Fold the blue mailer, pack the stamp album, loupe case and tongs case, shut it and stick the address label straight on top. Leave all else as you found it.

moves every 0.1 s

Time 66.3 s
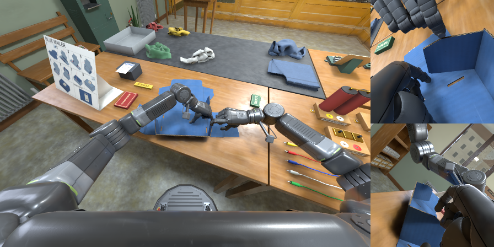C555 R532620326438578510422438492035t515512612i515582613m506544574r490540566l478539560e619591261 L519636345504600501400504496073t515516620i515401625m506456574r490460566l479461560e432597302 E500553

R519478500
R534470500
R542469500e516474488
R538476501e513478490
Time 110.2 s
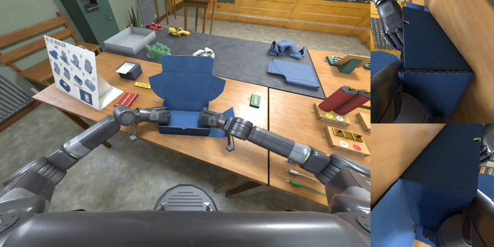C555 R525631350507557582400504506000t515539624i520552626m503551625r487550622l470550609e611597270 L470633350516575564401510513009t513480624i520456624m505455624r488453621l472451610e386602270 E500553

R500497501t500499500i500501500m500501500r500501500l500501500
R500496502
R499495502t500499500i499501500m500502500r500502500l499502500
R499496502t500499500i500502500m500502500r500502500l500503500
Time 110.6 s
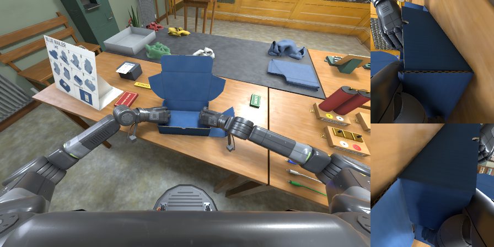C555 R525630350507557582400503506002t516537625i520554626m503553625r487552622l471551609e611596270 L470633350516575564401510514009t513480624i520456623m505455624r488453621l472451610e386601270 E500553

R500496502t500497500i500504500m500504500r500504500l500505500
R500494500t499490499i500511499m500509500r501511500l502510500
R499483495t499486499i500518500m500513500r500515500l500513500
R498472490t500484500i500516500m500517501r501517500l500517501
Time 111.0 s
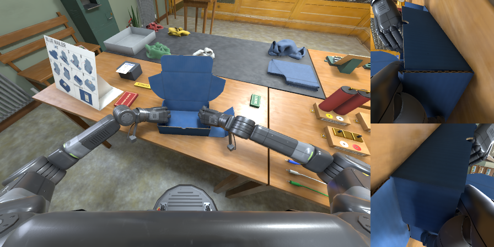C555 R525627349507557582400503506020t515528624i520564626m503562625r487562622l472561609e612595270 L470633350516575564401510514009t513480624i520456623m505455624r488453621l472451610e385601270 E500553

R498465487t500483501i500516500m501518501r500517500l501516501
R499466487499500500500t500483500i500515499m501516500r500518500l500521500
R503476492496499502500t500482500i501517500m500518500r500514500l501519498
R507487498492497506500t500482500i501517500m500518500r500517500l501516496
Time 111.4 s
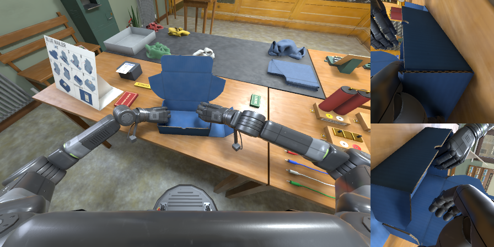C555 R525614344505558581400502505063t515507625i521586626m504584625r487584622l472587610e615589271 L470633350516575564401510514009t513479624i520456623m505455624r488453621l472451610e386601270 E500553

R513493502488495510500t500484499i500514500m500518500r500519499l501513495
R518492503485494513500t500488498i500514498m500515499r500518499l500511495
R520490504484494514500e519461492
R518490504484495514500t500496499l500504498e513471493
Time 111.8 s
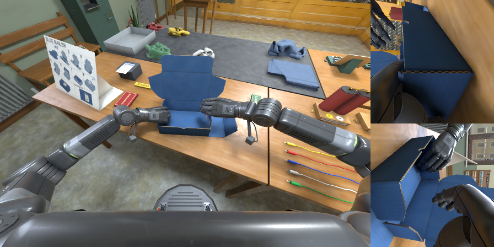C555 R531611344489572569401487498096t515489623i521604624m504605625r487606622l472601604e623576268 L470633350516575564401510514009t513480624i520456623m505455624r488453621l472451610e385601270 E500553

R517491504484496513500l500502499e507487493
R517492503483495514500l500502499e503503492
R520491504481493516500
R522489504480492518500
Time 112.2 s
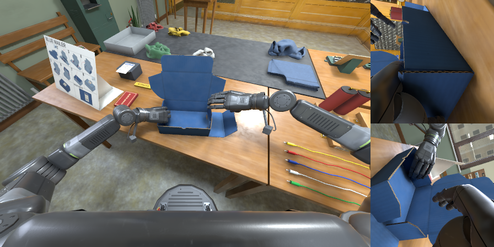C555 R538608344470582549406467497096t515487623i521605624m504606625r487607621l472604602e625574265 L470633350516575564401510513009t513480624i520456623m505455624r488453621l472451610e385601270 E500553

R523488504479492519500
R522489504479492519500
R522490504479492519500
R523498503481493516500
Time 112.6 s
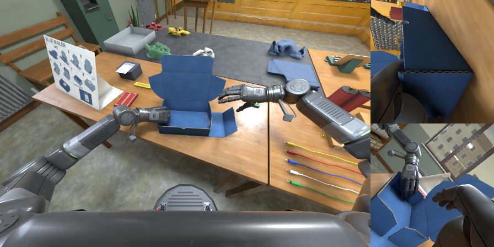C555 R547603344443580520418442500096t515487623i521605624m504606625r487607621l472605602e622579267 L470633350516575564401510513009t513480624i520456623m505455624r488453621l472451610e385601270 E500553

R525510503485494512500
R520525502491496507500e489518505
R512537501495498503500
R498542501
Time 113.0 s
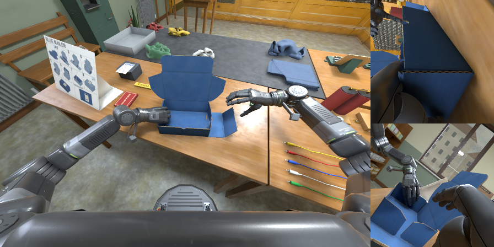C555 R555611344433574505426433505096t515487623i521605624m504606625r487607621l472605602e618585269 L470633350516575564401510513009t513480624i520456623m505455624r488453621l472451610e385601270 E500553

R485539502
R474530503
R468522503
R471514503
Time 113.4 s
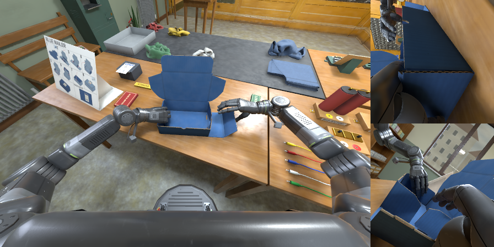C555 R547625344433574504426433505096t515487623i521605624m504606625r487607621l472605602e613593272 L470633350516575564401510513009t513480624i520456623m505455624r488453621l472451610e385601270 E500553

R478508503
R486501502
R490497501
R493492502500501499500e503494501
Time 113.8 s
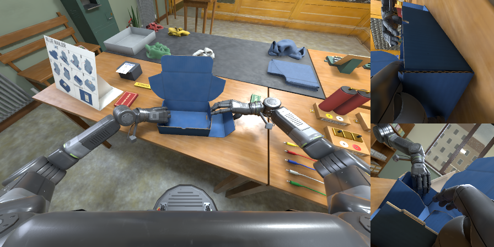C555 R541626345433574504426433505096t515487623i521605624m504606625r487607621l472605602e611595273 L470633350516575564401510513009t513480624i520456623m505455624r488453621l472451610e385601270 E500553

R494486502e505491502
R493480502500500498500
R490478501500500498500t500502501
R486476502500500497500t500504501
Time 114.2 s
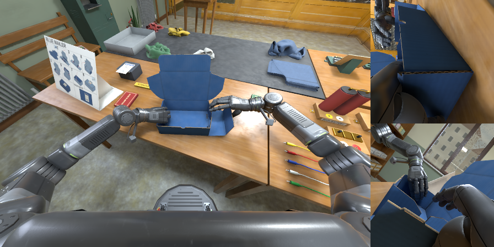C555 R538619345435576505424435505096t515484622i521605624m504606625r487607621l472605602e613591274 L470634350517575564401510514009t513479624i520456623m505456624r488453621l472451610e385601270 E500553

R481476502500500497500t500506502
R477477503500500497500t500509503
R473480503499500498500t500511504
R471484503499500498500t500512504 L500511500
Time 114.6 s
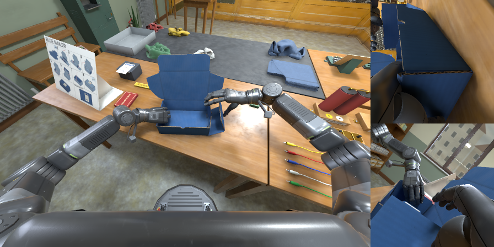C555 R531610346439579505421439506096t515483621i521605624m504606625r487607621l472605602e612587277 L470634350516575565401510514009t513480624i520456623m505456624r488453621l472451610e385602270 E500553

R471488503500500498500t500512504e493495514
R476493503
R483496502
R501501501
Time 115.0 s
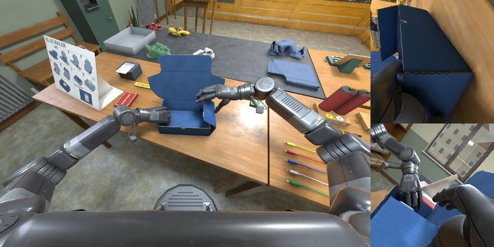C555 R522606346441581505420441506096t515492624i521605624m504606625r487607621l472605602e610586281 L470633350516575565401509513009t513480624i520456623m505456624r488453621l472451610e385602270 E500553

R523507500500500502500t500502500
R537515499500500503500t500499499
R538522498500500504500t500496499
R534528499500499504500t500494498e505508486
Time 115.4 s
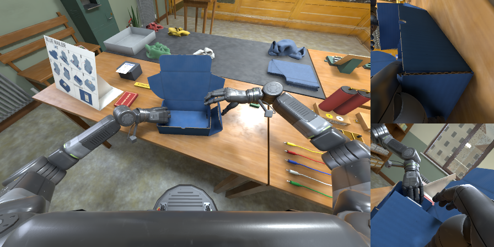C555 R534611345438579505422438506096t515491623i521605624m504606625r487607621l472605602e613588275 L470633350516575565401509513009t513480624i520456623m505456624r488453621l472451610e385602270 E500553

R528533499500499504500t499493497e500510490
R517533500500500504500t500497499e496512494
R504532501500500504500t500501501
R496522501
